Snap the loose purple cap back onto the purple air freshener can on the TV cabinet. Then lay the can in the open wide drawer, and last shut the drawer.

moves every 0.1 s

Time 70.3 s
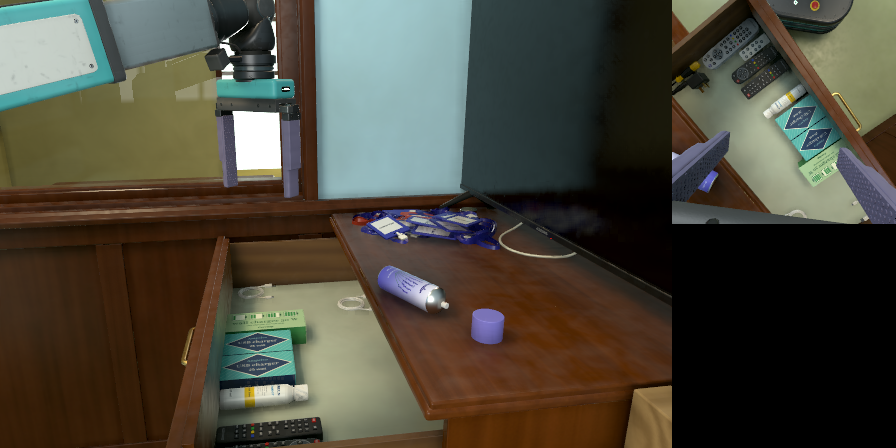C516 R468548458500600500419500559128e452483439

hold
R503501500500499500500
R508502499501496500500
R517505499502492500500
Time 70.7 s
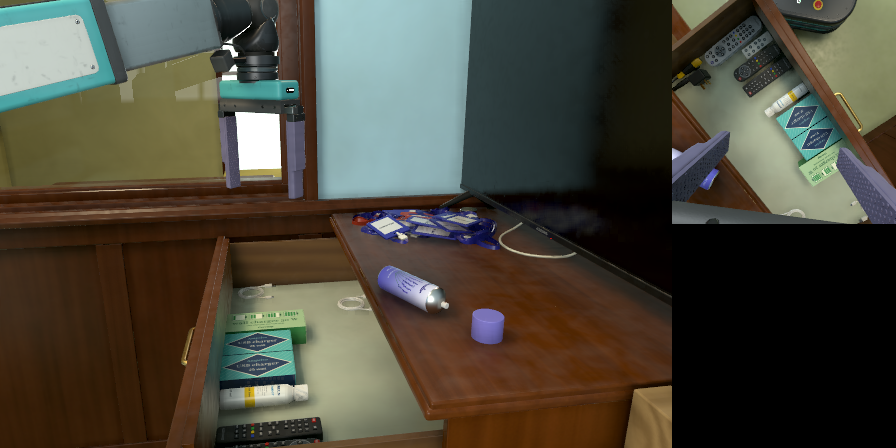C516 R470548457500600501417500556128e453484438

R525507498503488500500
R532509498503485500500
R535510498504483500460
R537511498504482500460
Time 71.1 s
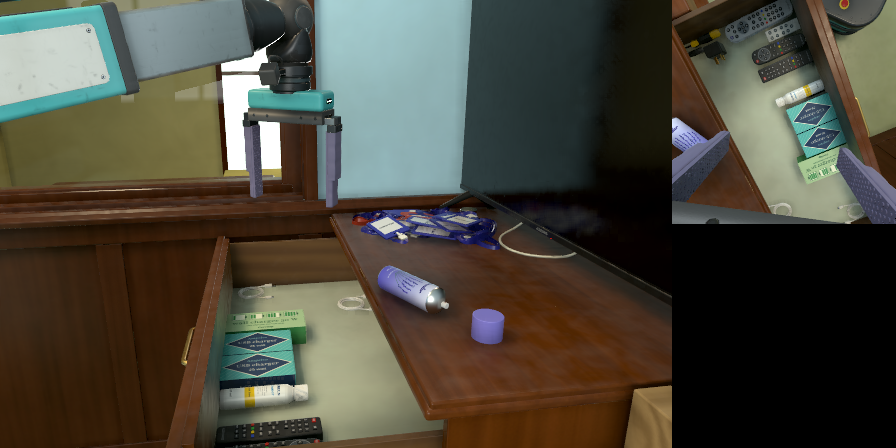C516 R483552457499600506407497536128e465487436

R537511497504482499460
R536511497504482499460
R536512497505482499478
R536513498505483500500
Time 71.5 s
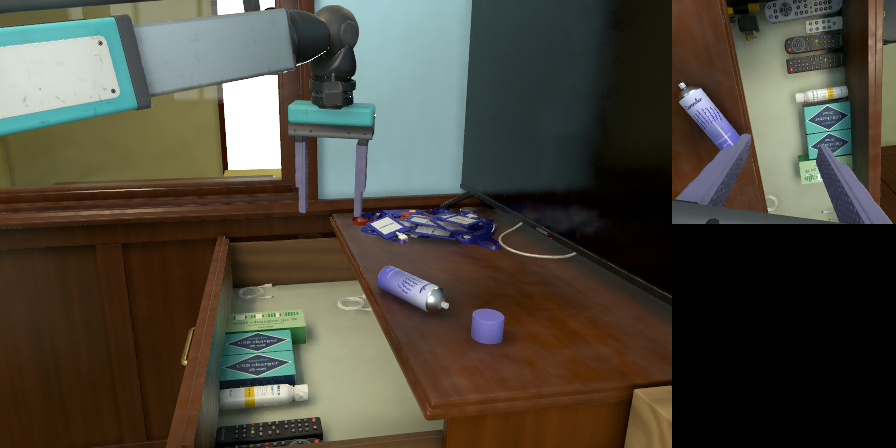C516 R499558456497599512401496510078e480491432

R536513498504483500500
R536513498504482499500
R536513498504482499500
R535514498504482499500
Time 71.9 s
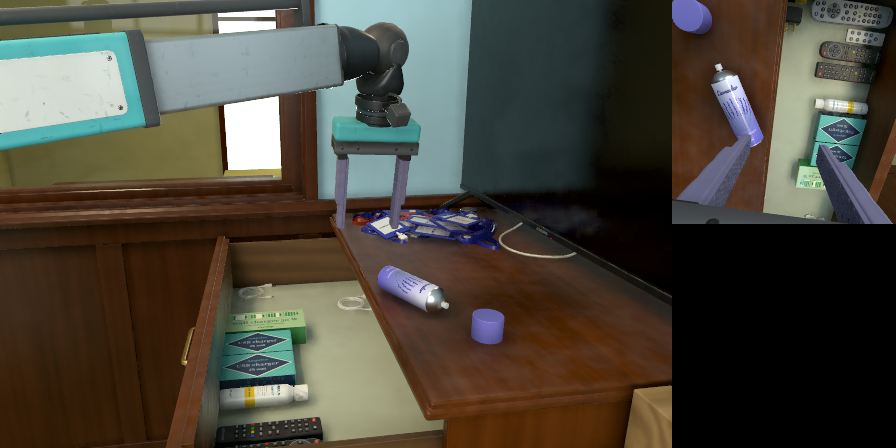C516 R514563455493598516402496483078e496496430

R535515498504483499500
R533517499504483500500
R533518499504482500500
R530520500504483499500
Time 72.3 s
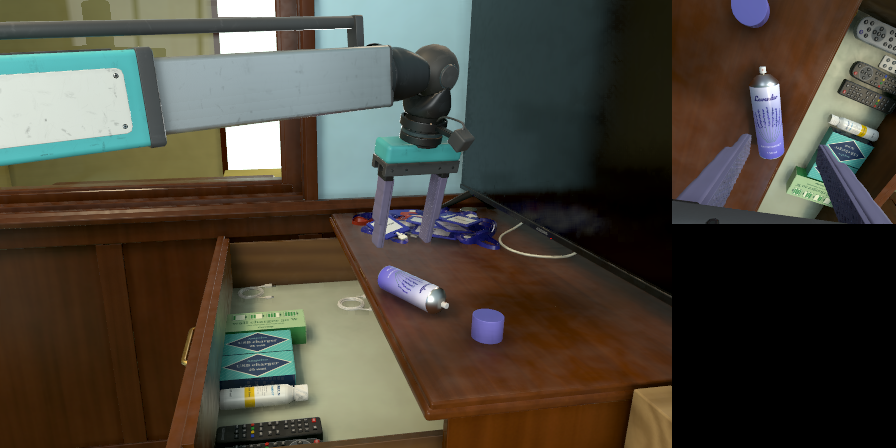C516 R526569455489598519408497461078e513503428

R525522500504484499500
R517519501503487499500
R511514501502491500500
R505508501502495500500
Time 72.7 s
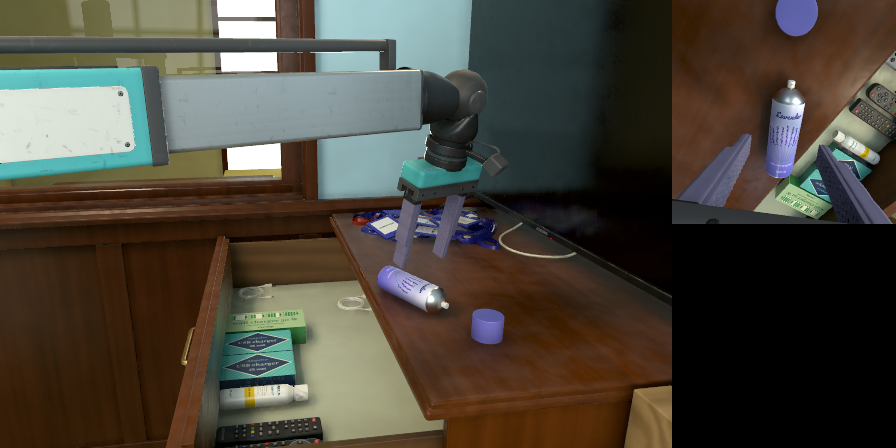C516 R534578455485597521418499443078e523510428

hold
hold
hold
hold
R499503501500500500484
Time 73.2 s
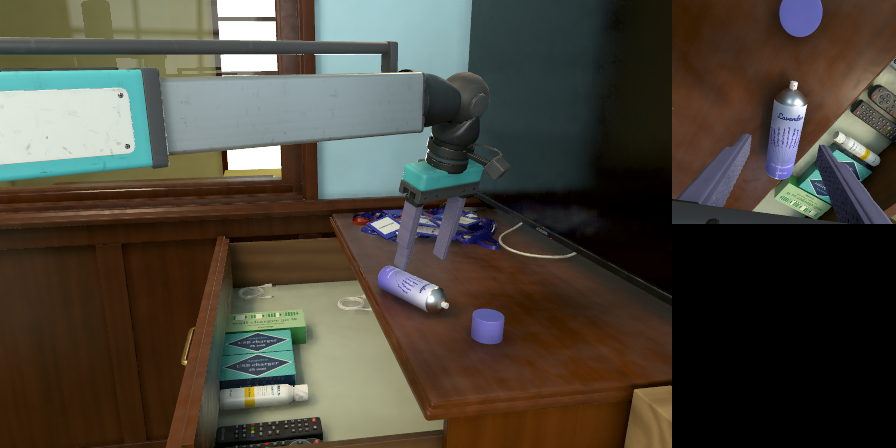C516 R534578455485596522418500443078e523511427

R499508502
R498514503
R497519504499501500500
R495524505
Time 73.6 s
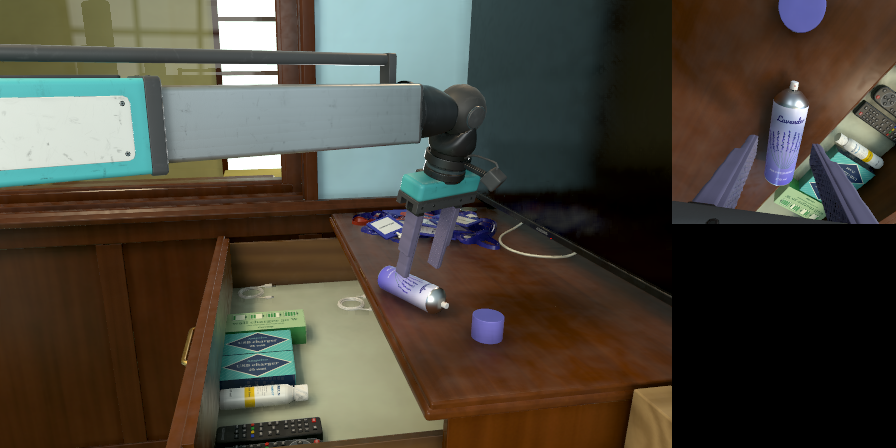C516 R534583456485597521418500443062e522516429

R495525505
R496524505
R497522504
R498515504
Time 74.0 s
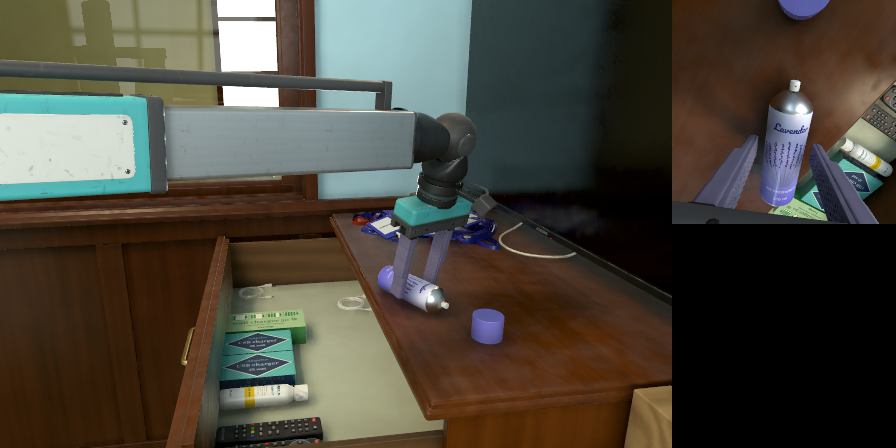C516 R532594458485597521418500443062e521524431

R498509502
R499504501
hold
hold
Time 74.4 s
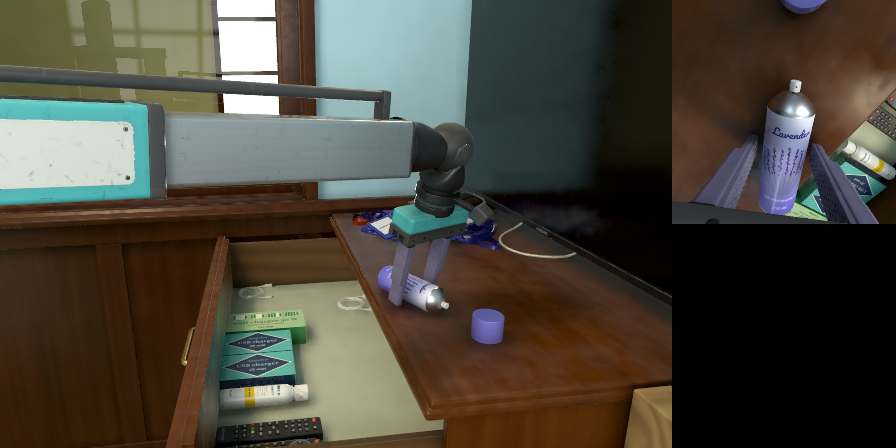C516 R531596459485597521418500443062e520527431

R500500500500500499472
hold
R500500500500500500500
hold
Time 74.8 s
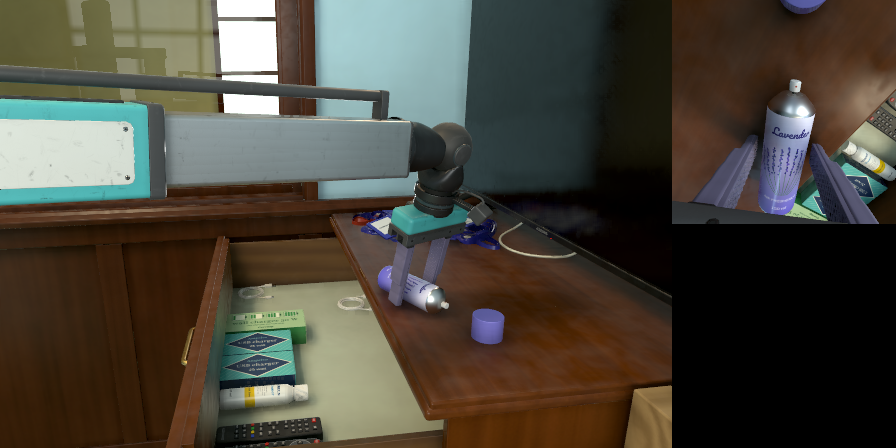C516 R531596459486597521418500443062e520527431

hold
hold
hold
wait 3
R500495499499500499500
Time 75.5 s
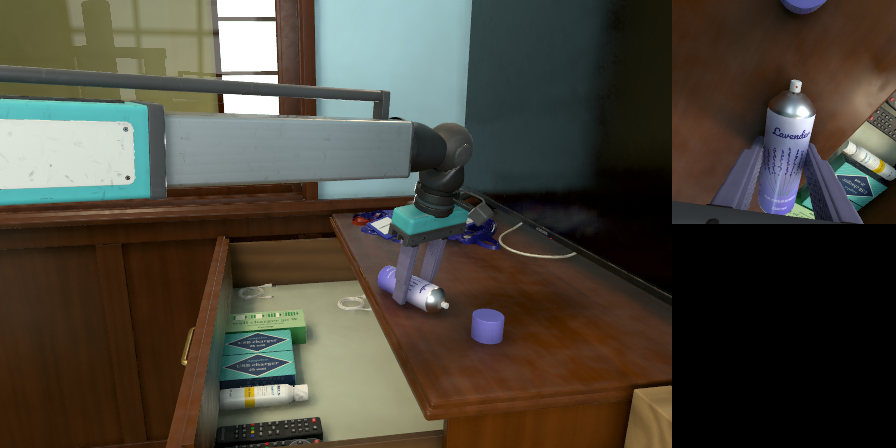C516 R531596459486597521418500443045e520527431

R501489496497500498500
R502482491494499496500
R503479486490499493500
R504481483487499491500
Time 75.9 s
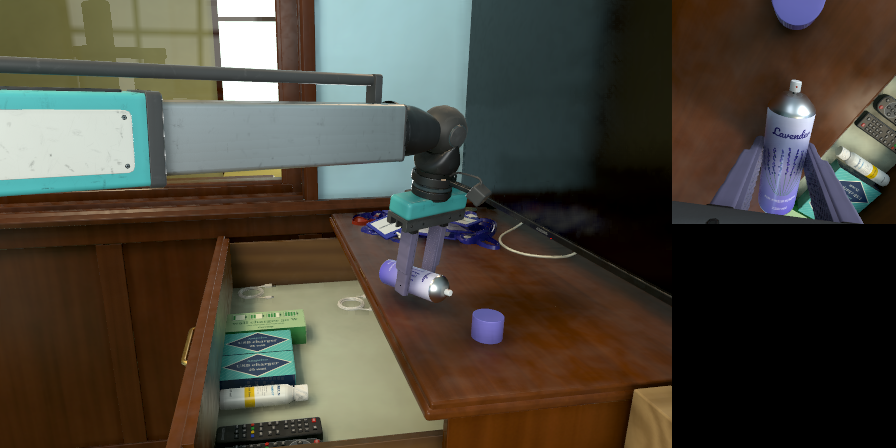C516 R532591456490598515418500443045e517520433

R505484480485500489500
R506487478484500489500
R506488476484499488500
R506490475484499488500
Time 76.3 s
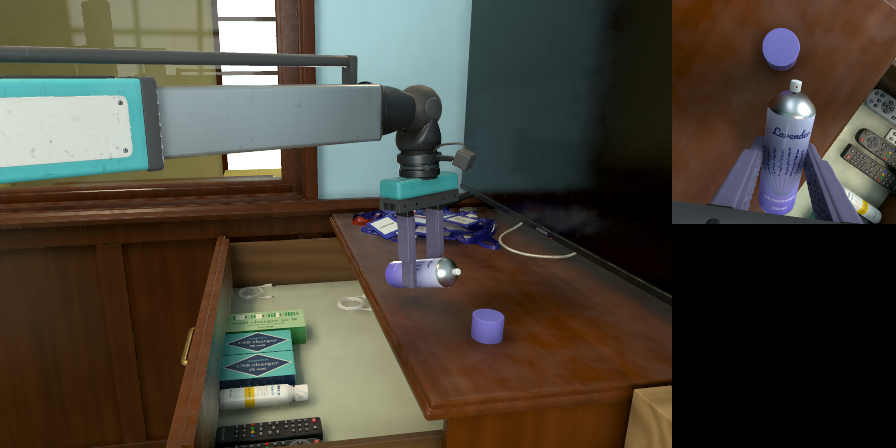C516 R535584446508599491419501442045e509514438

R506491475484499489500
R506492475484499489500
R506493475484499489500
R506493475484499488500
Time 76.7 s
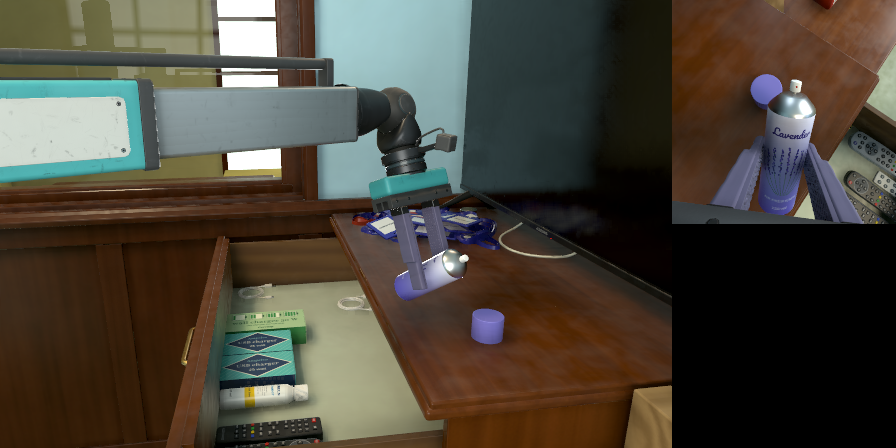C516 R537581436524592469420501440045e501516442

R506493474484500488500
R505494474485500489500
R505495475484499489500
R506495475484499488500
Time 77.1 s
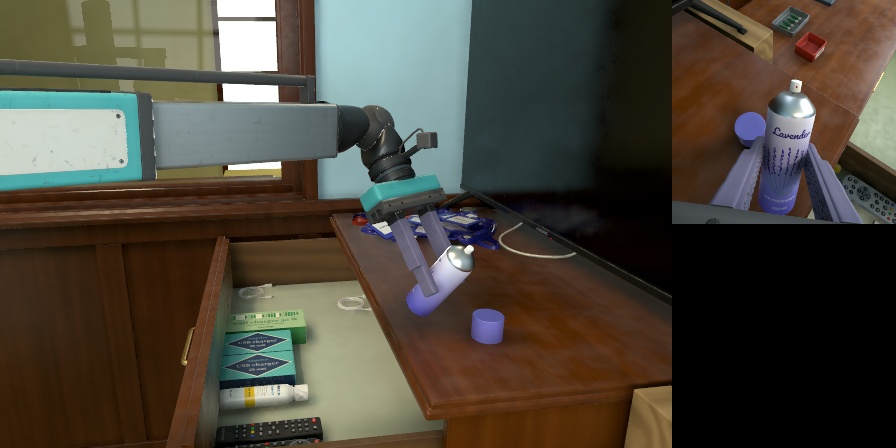C516 R540578425539578450421501439045e493523444

R506495475484499488500
R505495475484499489500
R505496476484500489500
R504497476484500489500
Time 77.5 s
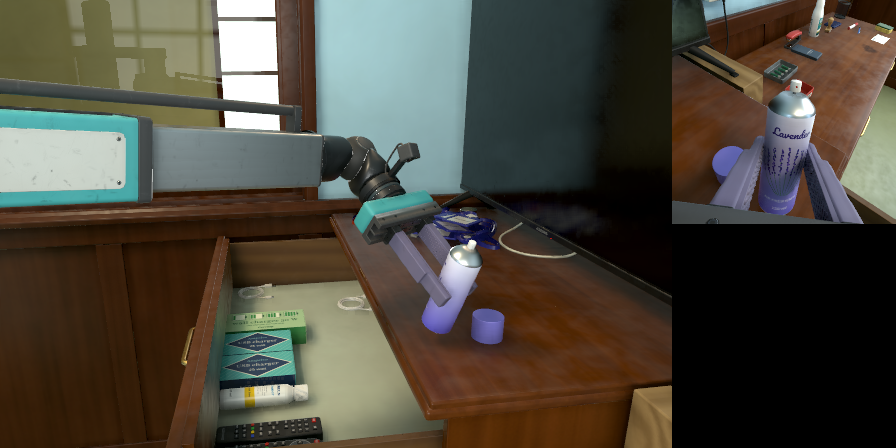C516 R542577415551557435421501438045e488534443

R504497477485499489500
R504498478485499489500
R504499480486500490500
R503501486490500492500
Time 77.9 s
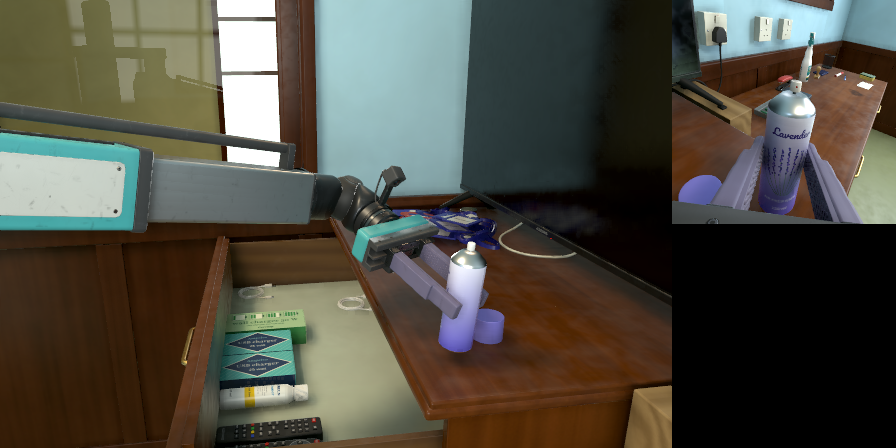C516 R544576405559533426422500437045e484548441

R501501492494500495500
R500501496497500498500
hold
hold
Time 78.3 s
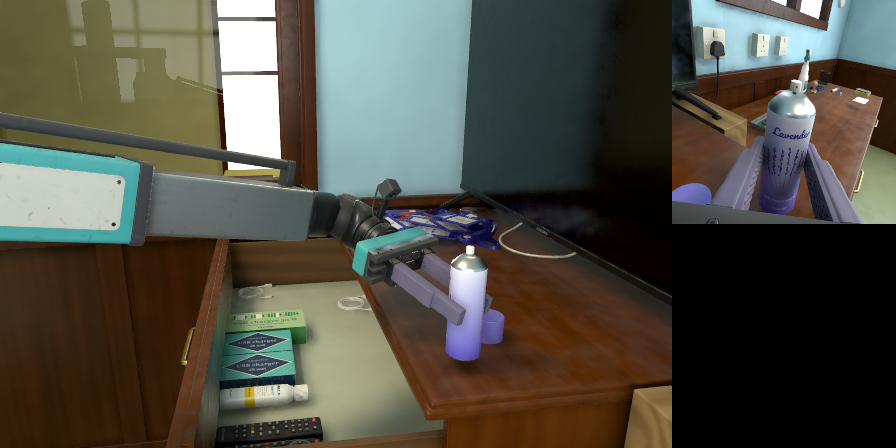C516 R545576403560526425422500437045e484552440

hold
R500501500
R500504500499500499500
R500508499
R499510499
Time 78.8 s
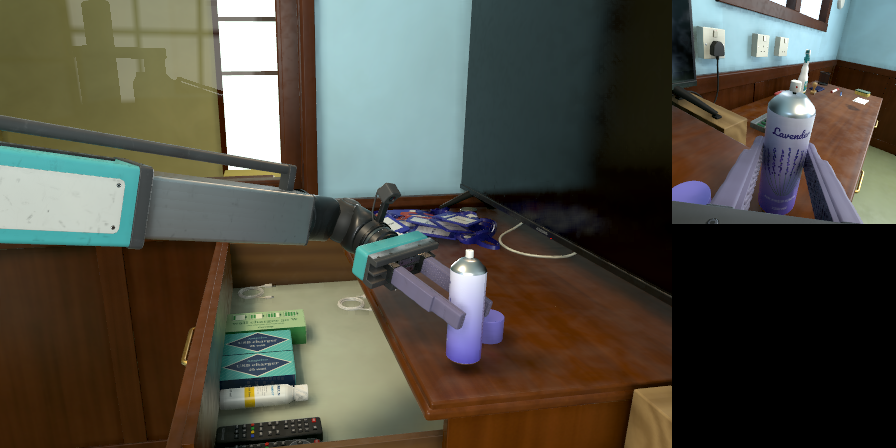C516 R545578403561525424422500437045e484554440

R500509499
R500506500500500500533
R500503500
hold
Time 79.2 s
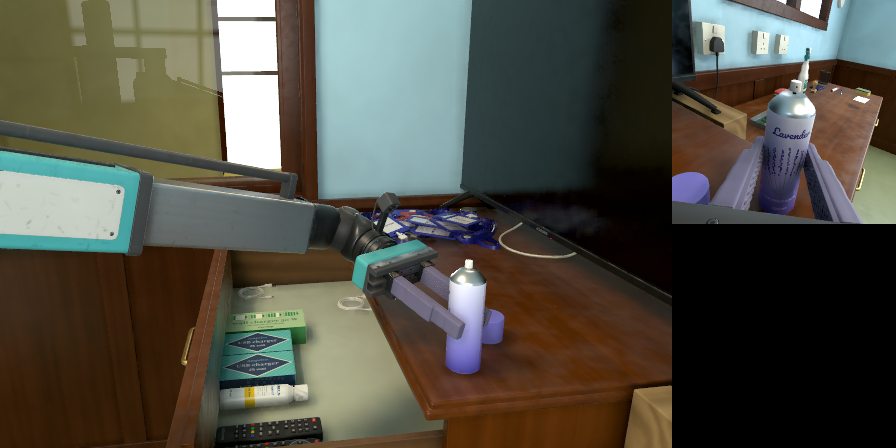C516 R545581403561525424422500437045e484557440

hold
hold
hold
hold
hold
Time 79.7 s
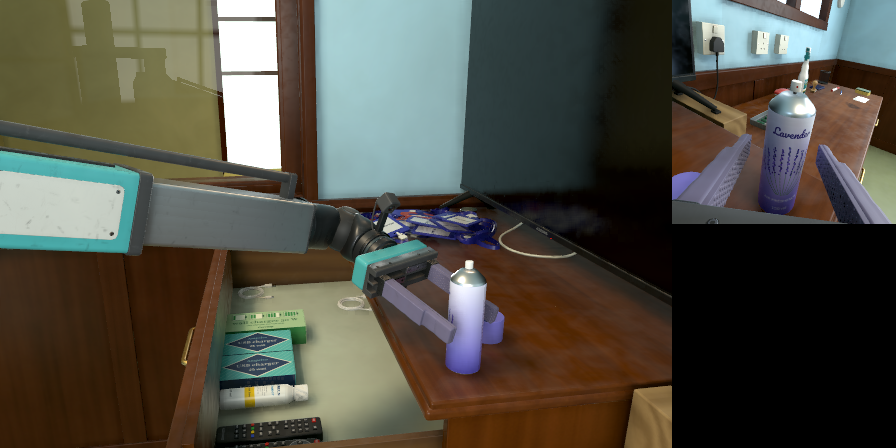C516 R544581403561525424422500437078e484557440

R496500506502501501500
R493500515504502502500
R491500528507503504500
R492502538509505506500
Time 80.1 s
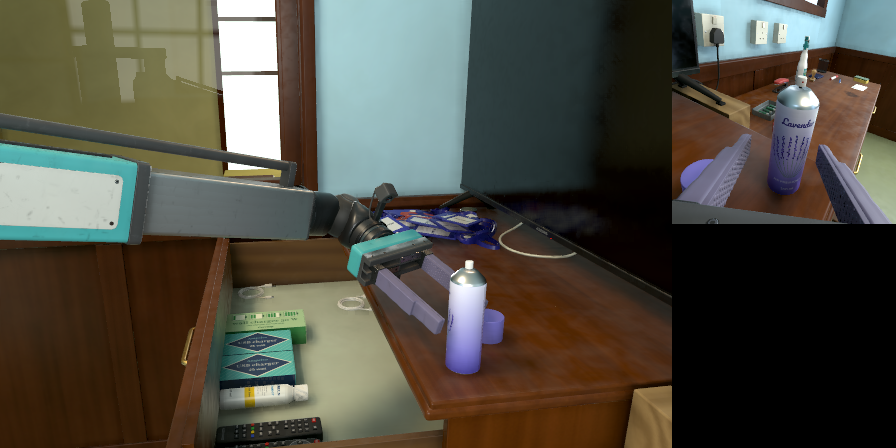C516 R541581411557533425420501440078e484554445

R499504545511506508500
R509505547512507508500
R519506544512507508500
R524506537511506507500
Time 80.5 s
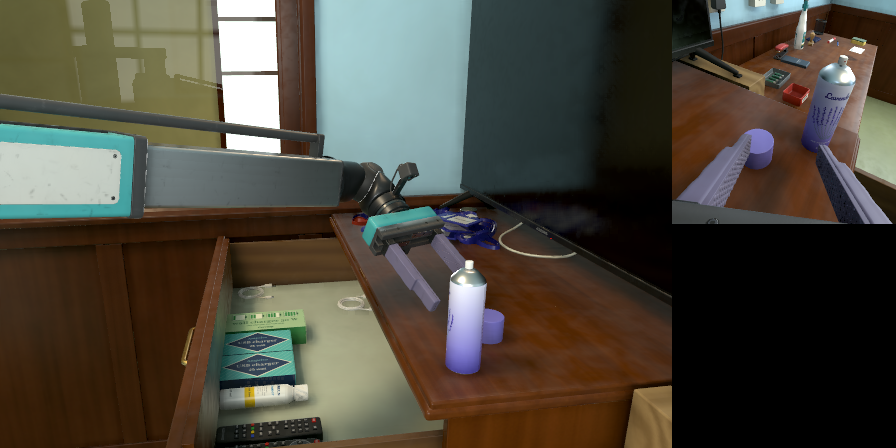C516 R546583430545551426414501449078e495545462

R522506526508504505500
R515504516505503503500
R507502507503501502500
hold
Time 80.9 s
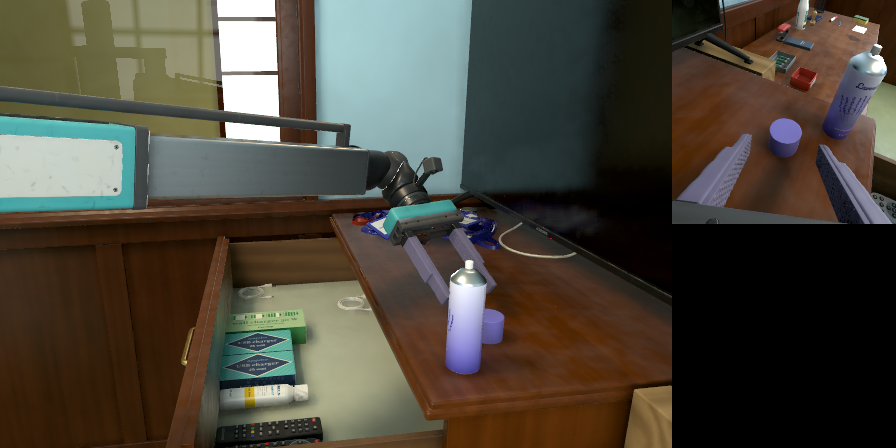C516 R551585436539558428412500452078e506541469

hold
hold
hold
R502502497500500500484
R504505492
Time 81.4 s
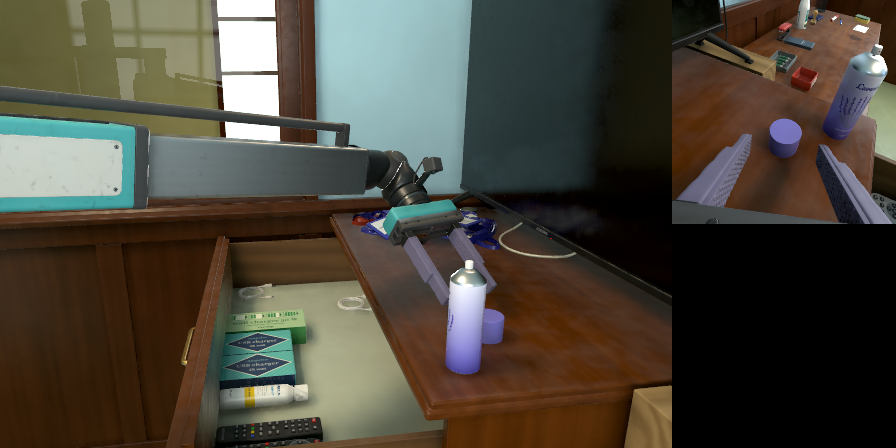C516 R551585435540558429413500452078e506541468

R507511486
R509515482
R511517480
R511516480
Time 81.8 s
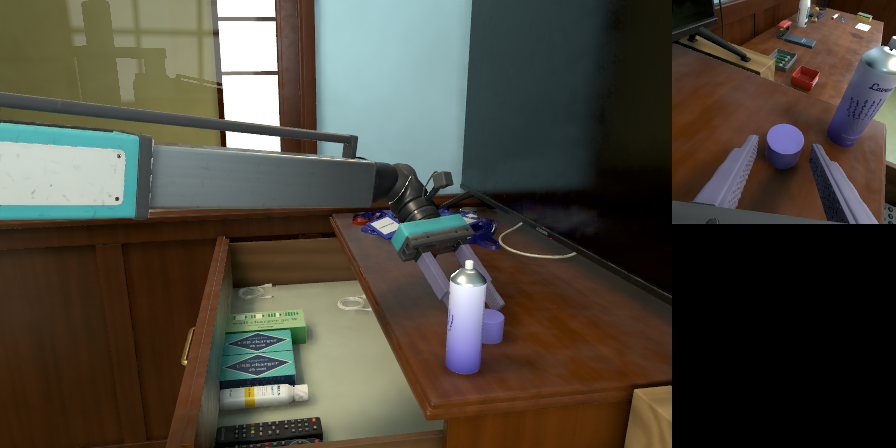C516 R555591428539558428412500452062e509546462

R508511484
R505507490500500499500
hold
hold
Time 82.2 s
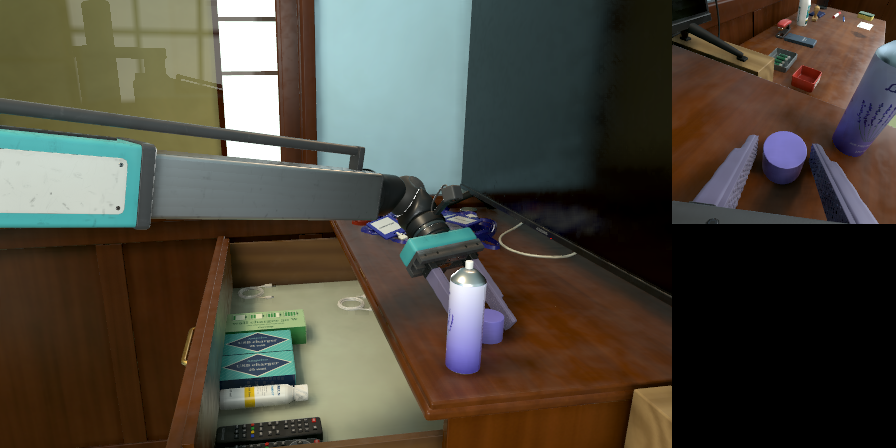C516 R558594424540557428412501452062e511550458

R500500500
R500500500500500500472
hold
R500501499
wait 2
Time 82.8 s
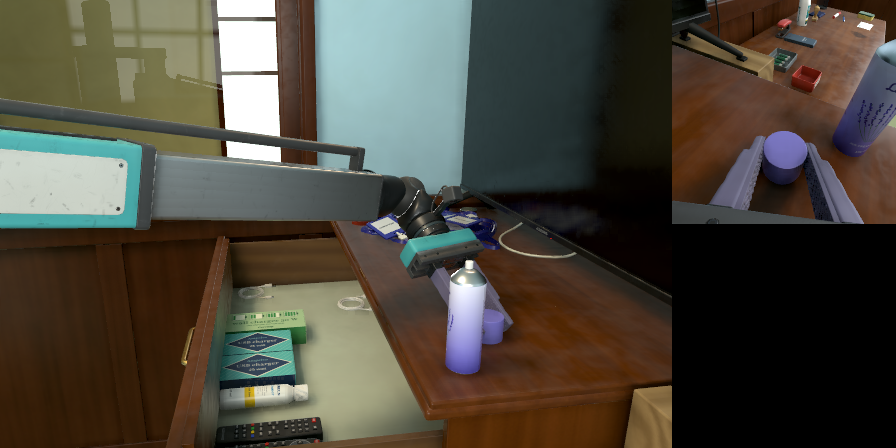C516 R558595423540557428412501452045e511550458

hold
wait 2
R500494500500501500500
R500485500
R499473499500503501500
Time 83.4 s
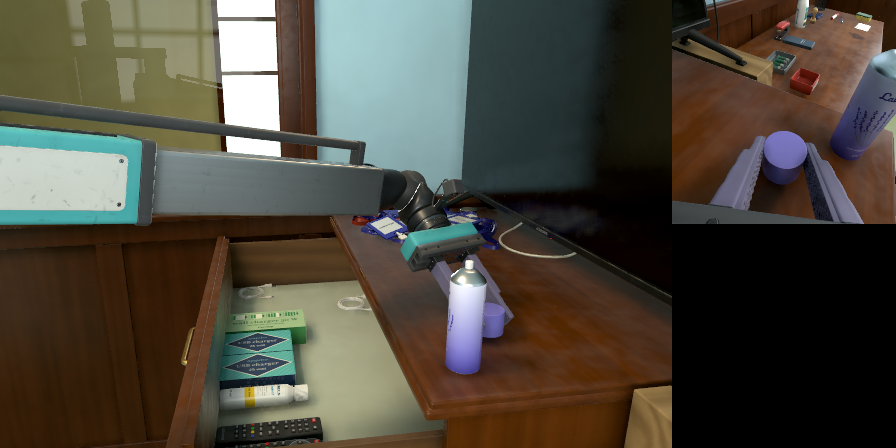C516 R557591423539557428412500453045e511547458

R498463497500504500500
R497455496500504500500
R496451494499504500500
R493451490499505500500
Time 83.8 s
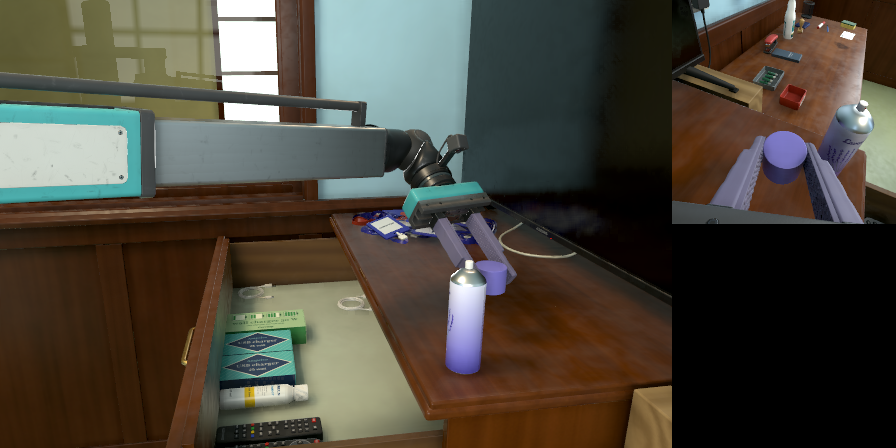C516 R556572421534557426409500458045e513532457

R490453486499505500500
R486459480500505500500
R482466474500505500500
R479477470499504500500
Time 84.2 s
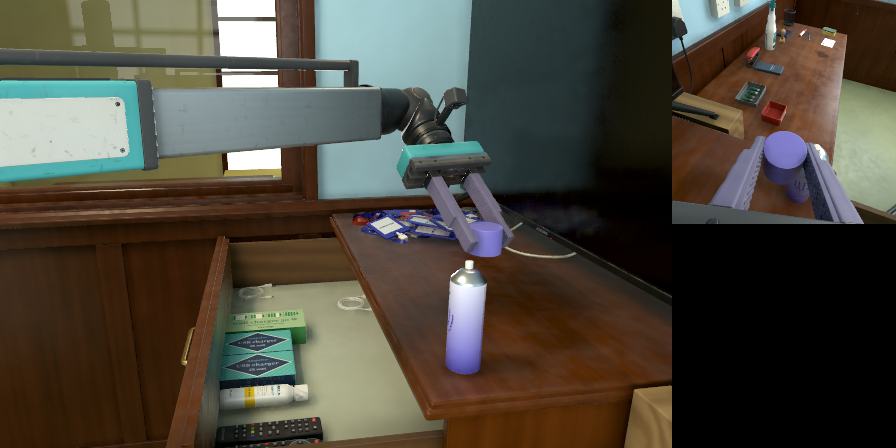C516 R551557414530558424407500464045e510516451

R479486470499504501500
R483494476
R489499484500502500500
R494501492
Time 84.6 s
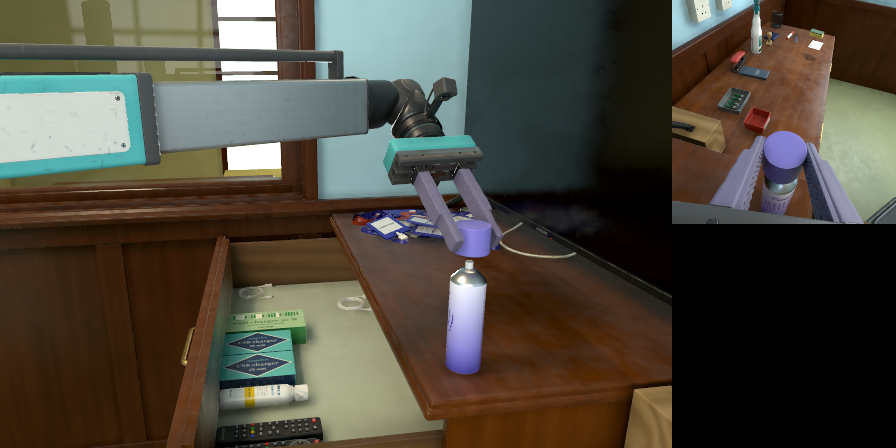C516 R543553403526558423405500468045e505513442

hold
hold
hold
R500503501
R500506500
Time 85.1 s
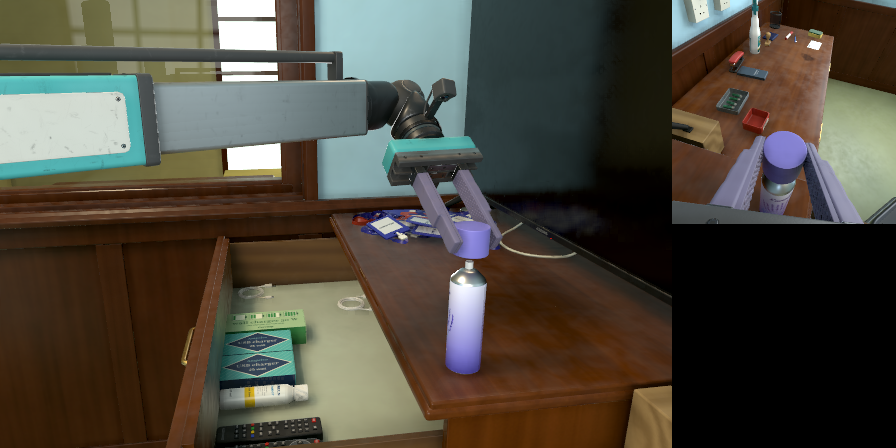C516 R543554403526557422405500468045e505514442

R500511500
R500514500
R500515500
R500514500
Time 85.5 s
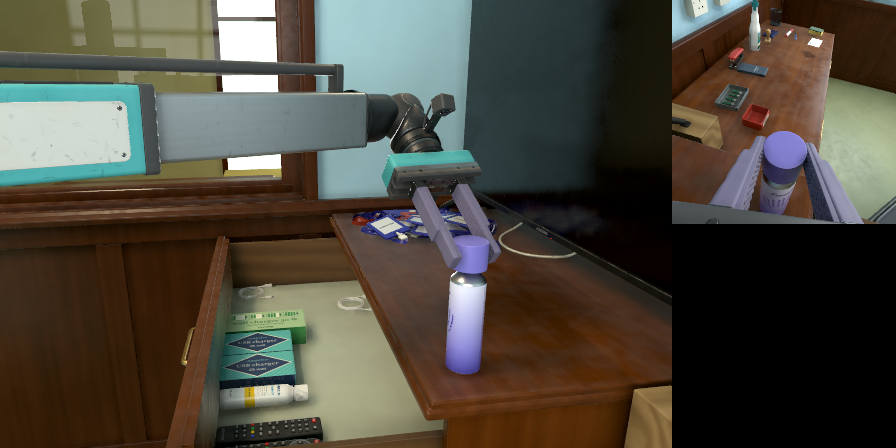C516 R543559403526557422405500468045e505518442

R500513500
R500510500
R500509501
hold
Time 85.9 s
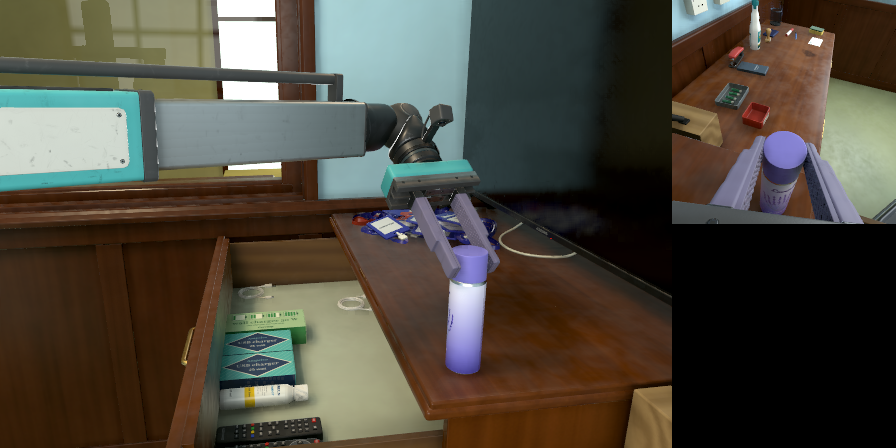C516 R543562403527557422405500468045e505521442

R500509500
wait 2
R500506500
R500501500
R500494500
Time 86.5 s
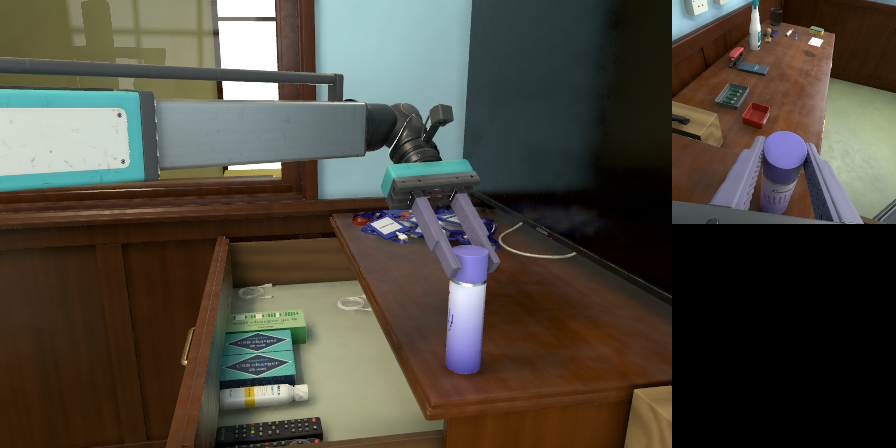C516 R543562403527557422405500468045e505521442

R500487500
R500483500
R500488500
R500494500499500500500
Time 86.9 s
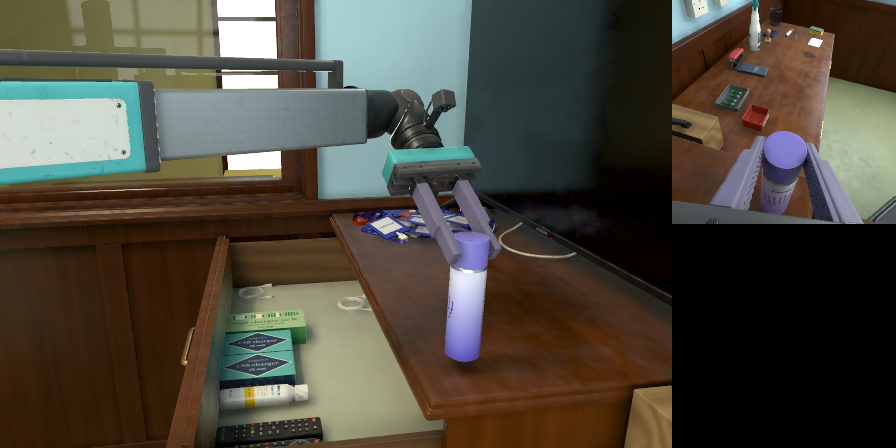C516 R543557403526558423405500468045e505516442

R500497500
hold
hold
hold
R493498501502501500500
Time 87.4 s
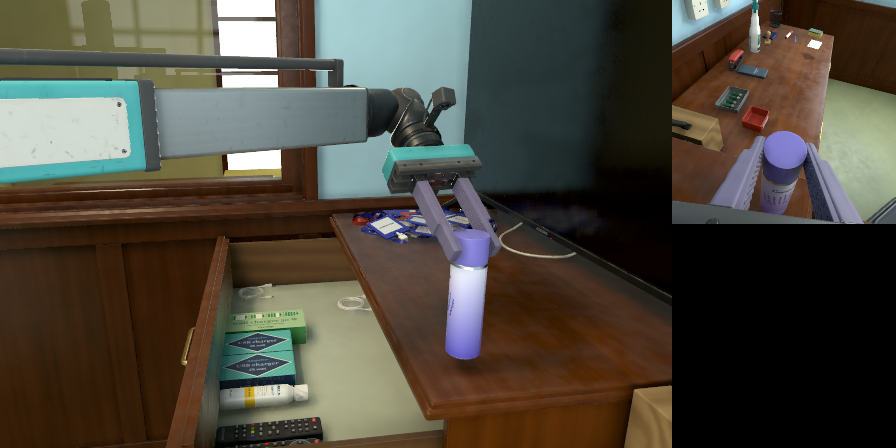C516 R543556403526557422405499468045e505516442

R483497503506502500500
R469497508511502501500
R457498514514503502500
R452501522516504502500
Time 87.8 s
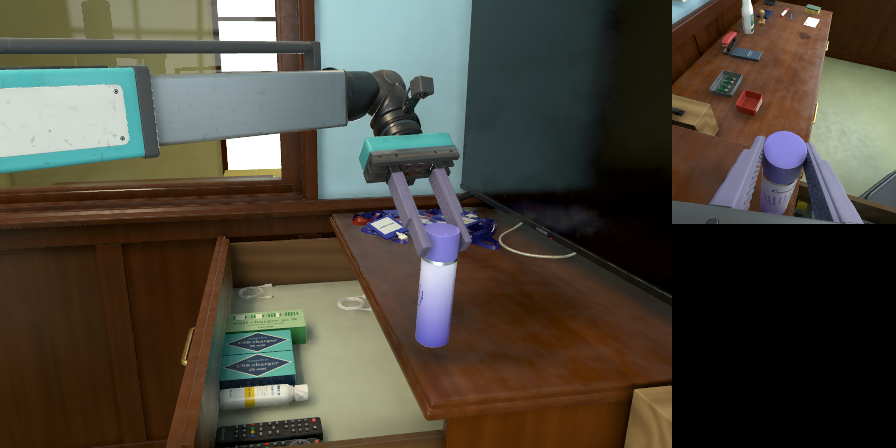C516 R534555405524566429405502470045e496509439

R452505530518504502500
R455511537519504502500
R459516541519505502500
R463521544518505502500
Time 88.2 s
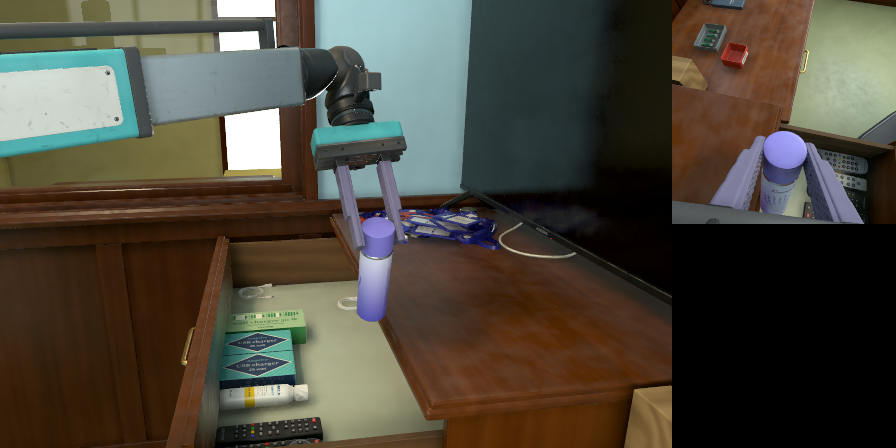C516 R512559420518584449403507478045e481502439

R467525545518504502500
R471530546519504503500
R475533546520504503500
R479536545519504502500
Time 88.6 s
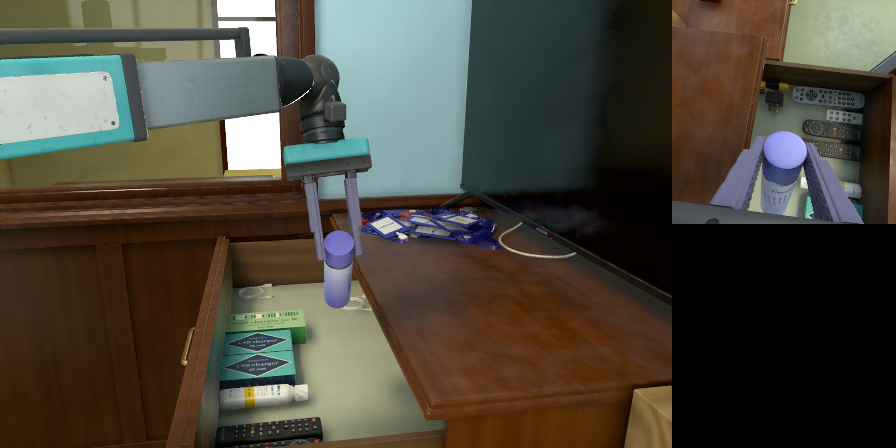C516 R499571438512595472401509486045e473506440

R482539544519504502500
R485543541519504502500
R489545539520504502500
R493547536520504502500
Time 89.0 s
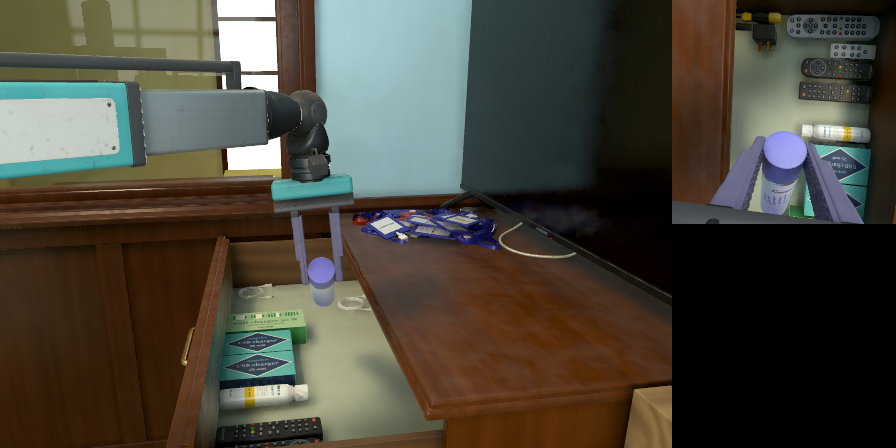C516 R492589456509600498401509494045e469518440

R497549533520504502500
R500551529519505501500
R503552526519504501500
R505552523519504501500
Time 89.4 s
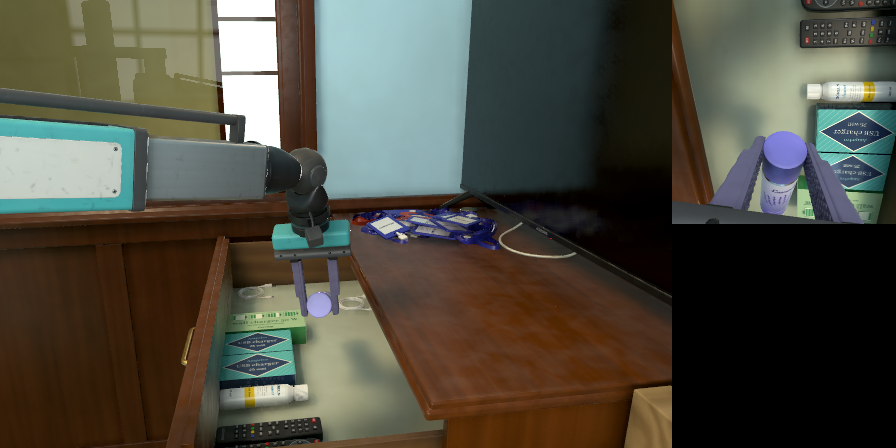C516 R491610468507597524400506502045e469538434

R508553519519504502500
R511553515519504502500
R512551512518504501500
R511544508515504500500
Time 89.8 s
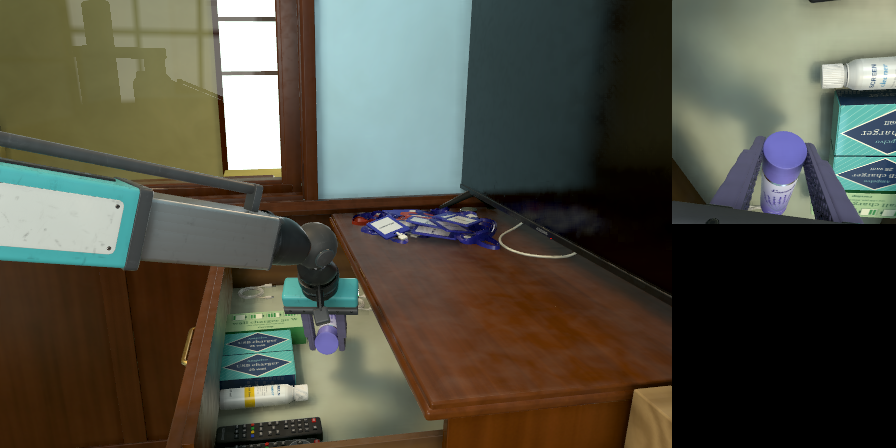C516 R495631475506587548400502509045e473562426

R508536505511503500500
R506527502506501500500
R503519500
R501512500
